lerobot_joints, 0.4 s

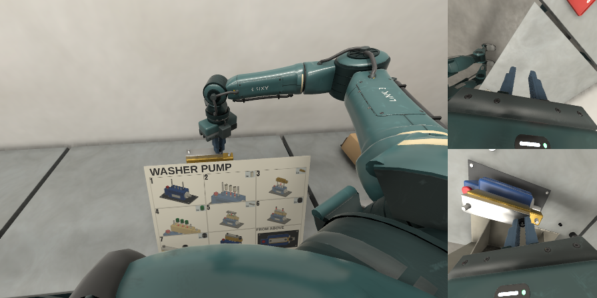R joints 95 48 -106 99 -88 78 -136, 472 -235 177, -1 -1 -100, 11 -99 0, 12. L joints 120 62 -122 94 -77 84 -62, 468 372 270, 0 1 -100, 100 0 0, 28. Torso joints 479. Base. Head -30 45. Camera 100 -41 590, 61 -35 -71, -50 -87 0
{"right_j1.pos": 95.4, "right_j2.pos": 47.9, "right_j3.pos": -106.1, "right_j4.pos": 98.9, "right_j5.pos": -88.0, "right_j6.pos": 78.2, "right_j7.pos": -135.9, "right_grip.pos": 11, "left_j1.pos": 119.8, "left_j2.pos": 61.7, "left_j3.pos": -122.1, "left_j4.pos": 94.3, "left_j5.pos": -77.0, "left_j6.pos": 84.1, "left_j7.pos": -62.0, "left_grip.pos": 25, "t1.pos": 479.1, "forward.pos": 0.0, "left.pos": 0.0, "turn_left.pos": 0.0, "pan.pos": -29.7, "tilt.pos": 44.9}

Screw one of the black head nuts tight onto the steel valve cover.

{"right_j1.pos": 96.4, "right_j2.pos": 47.9, "right_j3.pos": -107.4, "right_j4.pos": 99.3, "right_j5.pos": -87.6, "right_j6.pos": 77.2, "right_j7.pos": -87.6, "right_grip.pos": 0, "left_j1.pos": 119.8, "left_j2.pos": 61.7, "left_j3.pos": -122.0, "left_j4.pos": 94.3, "left_j5.pos": -77.0, "left_j6.pos": 84.2, "left_j7.pos": -62.0, "left_grip.pos": 25, "t1.pos": 478.5, "forward.pos": -0.2, "left.pos": -0.1, "turn_left.pos": 0.0, "pan.pos": -29.7, "tilt.pos": 44.9}
